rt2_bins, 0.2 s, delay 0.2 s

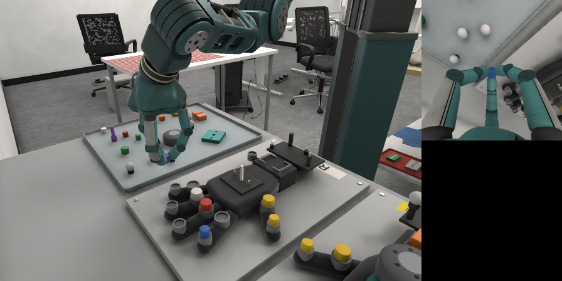R 359 403 63, 0 0 -100, -83 56 0, 12, tips 0 -14 151, 12 7 152, -12 7 151. Base. Camera 211 845 332, 12 -88 -47, -99 -12 -3

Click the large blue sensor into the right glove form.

0 115 143 134 127 129 158 255 128 128 128 128 128 128 128 128 128 128 128 128
